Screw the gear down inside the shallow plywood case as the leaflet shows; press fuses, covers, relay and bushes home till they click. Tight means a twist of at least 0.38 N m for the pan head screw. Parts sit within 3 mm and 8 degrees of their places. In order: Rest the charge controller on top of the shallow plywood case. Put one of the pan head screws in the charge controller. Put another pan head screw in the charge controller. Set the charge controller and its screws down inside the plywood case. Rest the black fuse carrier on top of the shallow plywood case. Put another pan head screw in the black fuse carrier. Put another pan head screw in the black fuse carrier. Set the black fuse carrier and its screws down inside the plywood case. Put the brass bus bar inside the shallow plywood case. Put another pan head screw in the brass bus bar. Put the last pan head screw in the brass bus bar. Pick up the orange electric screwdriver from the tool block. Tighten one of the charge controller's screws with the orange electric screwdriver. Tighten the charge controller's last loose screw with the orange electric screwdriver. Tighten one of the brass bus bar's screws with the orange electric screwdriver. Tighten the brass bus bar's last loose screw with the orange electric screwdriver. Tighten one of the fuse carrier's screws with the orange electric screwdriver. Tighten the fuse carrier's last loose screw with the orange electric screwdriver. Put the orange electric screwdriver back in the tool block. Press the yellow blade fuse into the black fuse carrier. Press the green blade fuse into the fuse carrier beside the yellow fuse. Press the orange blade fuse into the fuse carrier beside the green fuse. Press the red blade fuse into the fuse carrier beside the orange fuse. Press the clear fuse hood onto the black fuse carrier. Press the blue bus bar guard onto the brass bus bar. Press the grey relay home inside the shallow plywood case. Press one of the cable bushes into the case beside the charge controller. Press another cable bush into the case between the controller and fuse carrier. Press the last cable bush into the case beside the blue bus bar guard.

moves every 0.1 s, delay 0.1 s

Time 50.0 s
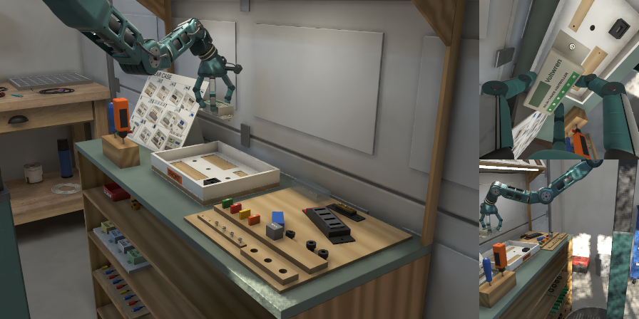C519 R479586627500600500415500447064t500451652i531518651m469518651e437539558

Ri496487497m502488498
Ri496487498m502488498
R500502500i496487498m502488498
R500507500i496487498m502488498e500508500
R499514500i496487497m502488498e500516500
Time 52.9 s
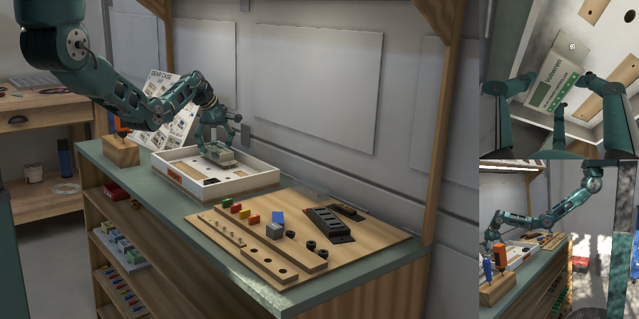C519 R479626627500600500416500446064t500451652i531518651m469518651e437576558

R501508500i496487497m502488498
R500506500i496487497m502488498
R500503500501500499500i496487497m502488498
Ri496487497m502488498
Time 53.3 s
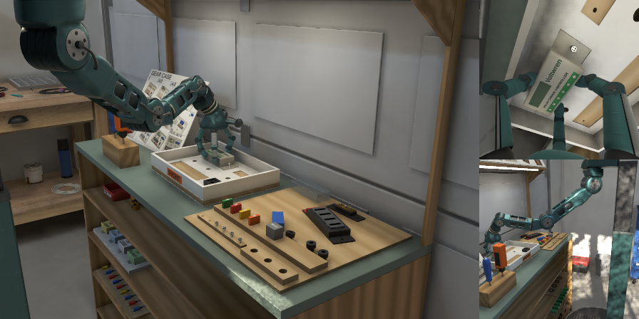C519 R479628627500600500416501446064t500451652i531518651m469518651e437577557

R500501499500500500500i496487498m502488498
Ri496487498m502487498
R500501500i495489498m503490499
Rt500510498i498495499m502495499
Rt500499500i499500500m500500501
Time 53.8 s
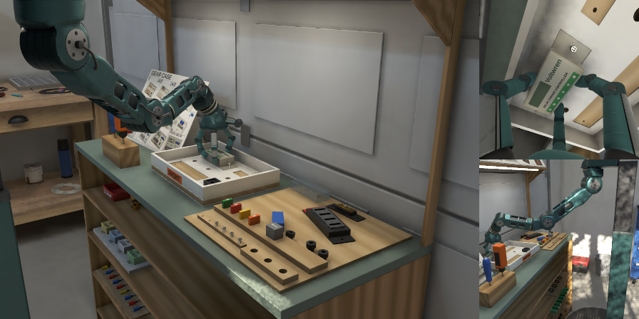C519 R479628627500600500416501446065t500450652i531518651m469518651e437577557

Ri501500500m499501500
Rt500499500i502501500m498501500
Rt500499500i502501500m498501500
R500501500t500498500i503502500m497502500
Rt500493500i513508501m487507501
Rt500494500i515509501m487508501
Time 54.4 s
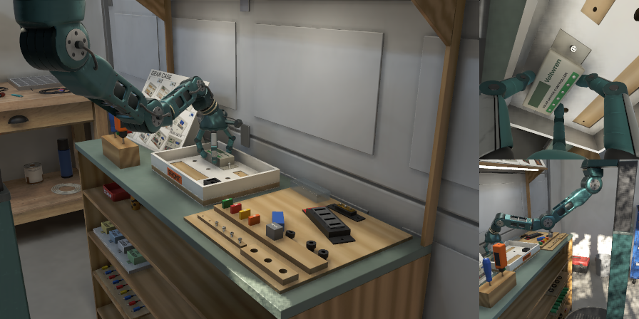C519 R479628627500600500416501446071t500447652i534520651m466520651e437577557

Rt500498500i510506501m491505501
Rt500502500
R500493500t500504500
R500483500t500502500i502501500m498501500
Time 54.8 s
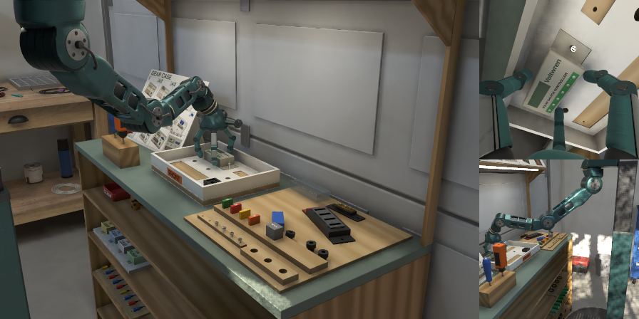C519 R479628627500600500416501446091t500444652i546527652m455526653e437577557

R505477493500503500500t500499500i503501500m497502500
R513476482500507500500
R522481470500510500500t500499500
R528489461500513501500
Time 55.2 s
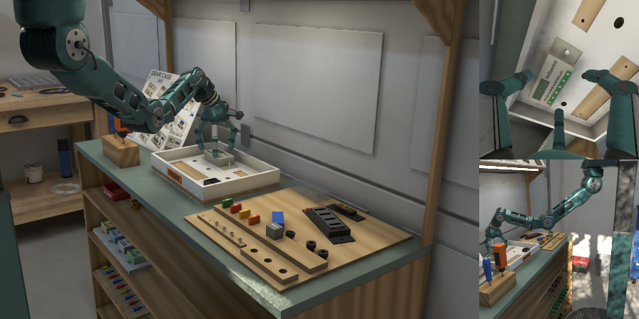C519 R483619622501600501412501452095t500444652i548528652m452528653e439579555

R530495458499515501500
R531498458499515500500
R530499458499515500500
R530501457499516500500
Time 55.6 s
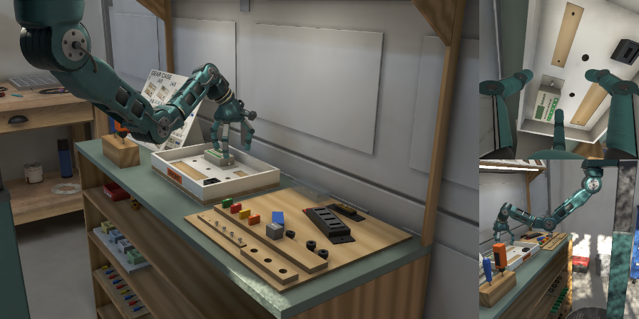C519 R496616604500600501404501472095t500444652i548528652m452528653e445583547

R531502457500516500500
R531503457500515500500
R531502457499515500500
R530503458499515500500
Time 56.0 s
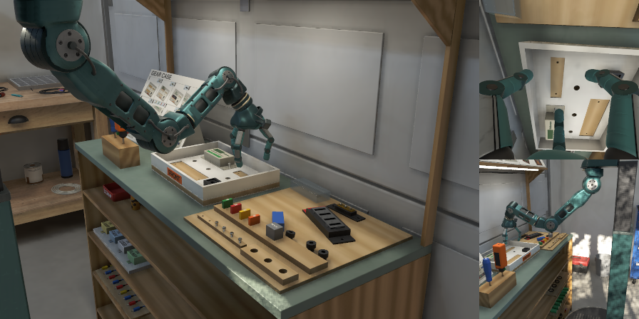C519 R509617585500600501400500495095t500444652i548528652m452528653e451586539

R530504458500515500500
R531504458500515500500
R531504458499515500500
R531504458499515499500
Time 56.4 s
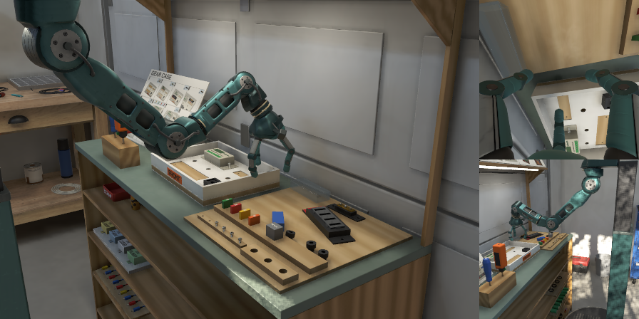C519 R522619567500600501402500518095t500444652i548528652m452528653e457585531

R530505458500515499500
R530505458500515500500
R530505458499515500500
R531505458499515499500
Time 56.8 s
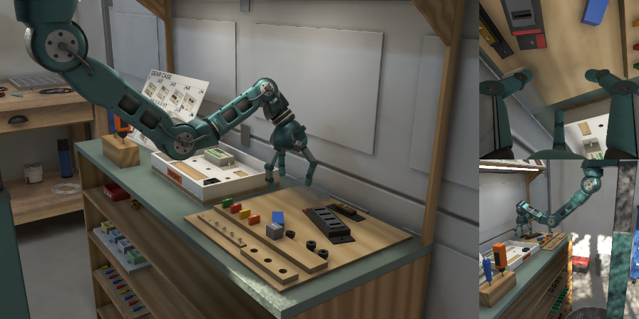C519 R535621548500600500408500540095t500444652i548528652m452528653e465582524

R530506458500515499500
R530505458500515500500
R528505461500514500500
R525505465500513499500
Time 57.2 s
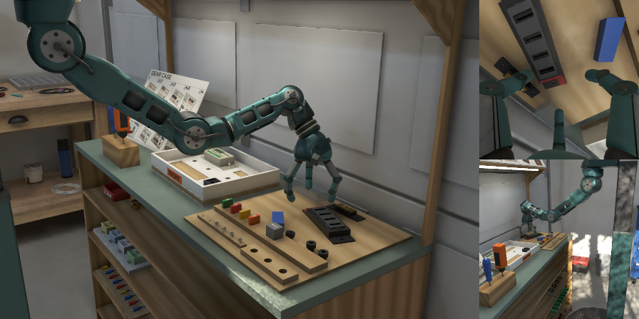C519 R549623530500600500420500560095t500444652i548528652m452528653e474575518

R520504472500510499500
R515502479499508499500
R509501488
R503500495500502500500
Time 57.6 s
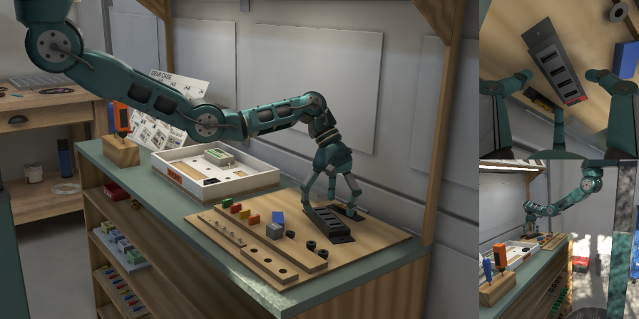C519 R556625519500600500429500570095t500444652i548528652m452528653e480568514

R500500499
hold
hold
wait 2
R500500501
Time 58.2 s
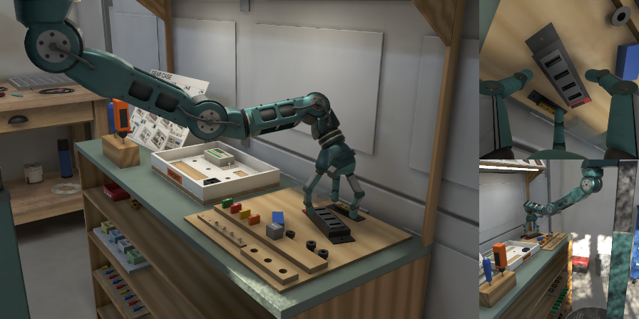C519 R557625519500600500430500571095t500444652i548528652m452528653e480568514

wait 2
R500502500
R500510500
R499518500t500503500i497498500m502499500
R499519499t500509500i493496500m507496500
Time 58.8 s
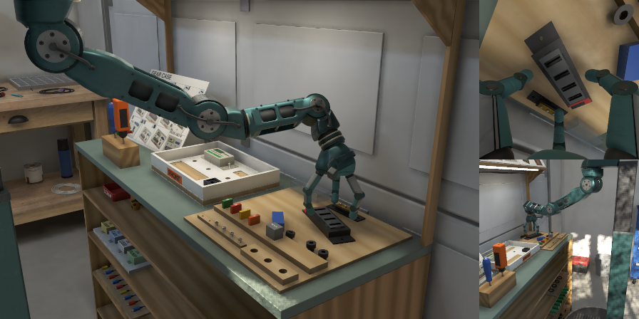C519 R557628519500600500430500571095t500444652i548528652m452528653e481568514

R500515500t500512500i489494500m510494500
R500508500t500503500i498499500m502499500
Rt500505499i493496499m507496499
Rt500510498i486492497m513493497
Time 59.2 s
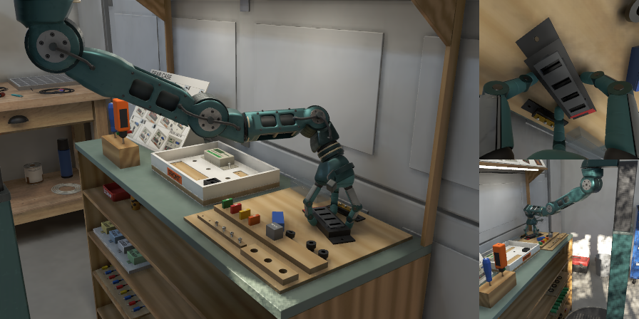C519 R557633519500600500429500571079t500453652i542524652m458524653e481567514

Rt500517497i478487495m521488495
hold
R500500500500499500500
Rt500507498i480488495m510494497
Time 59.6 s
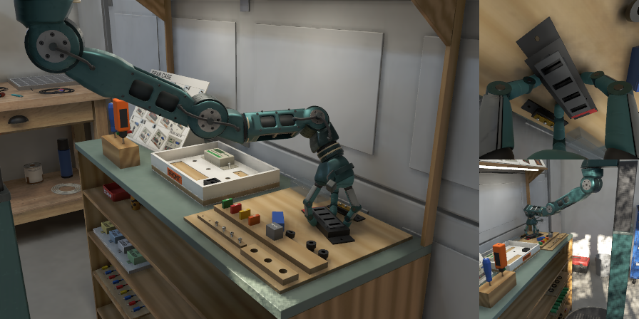C519 R557633519500600500429500571066t500461651i542524652m468519651e481567514

R500500500t500503499i484491497m505497499
Rt500499500i488493498m502499500
Rt500498501i490494499m499500501
R500499500t500499500
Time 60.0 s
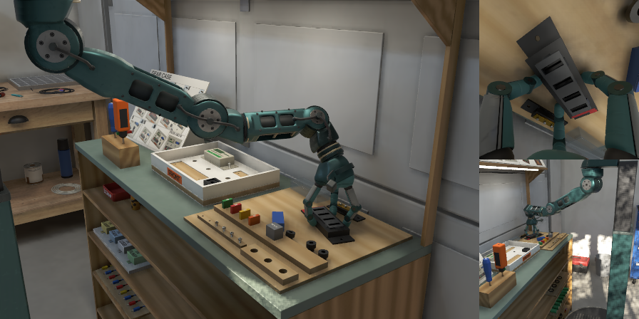C519 R557633519500600500429500570068t500460651i542524652m467519651e481567514

R497491502500499499500t500502500i487492498m504498499
R492484505500497500500t500504499i485492497m506497498
R480481512500492500500t500505499i484491497m507496498
R469482518500488500500t500504499m506497498
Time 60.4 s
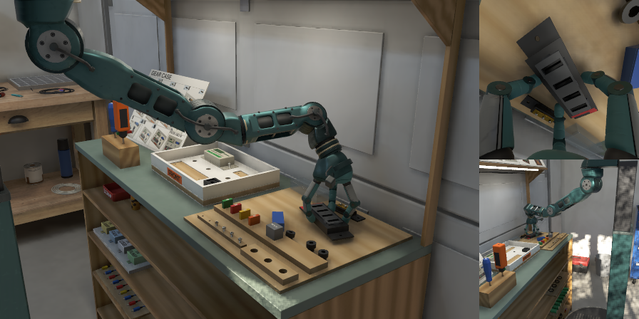C519 R554629520500600500427500568068t500460652i542524653m467519651e476575514

R461485523500485500500t500503499i485492497m505497499
R458486526499483501500i486492497m504498499
R456488526499482501500t500502500i487492498
R455489527500482501500t500503500i486492498
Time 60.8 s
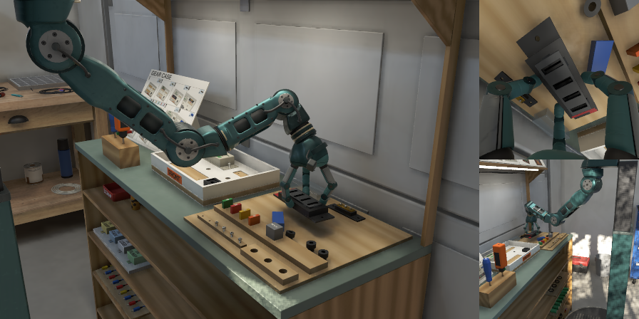C519 R537622530501600499413501549068t500460651i542524653m467519651e462589517

R455490527500482501500t500504499i484491497m506497498
R455490527500482501500i485491497m505497499
R455492527500482501500t500503499i486492497m504498499
R455493528500482501500t500502500
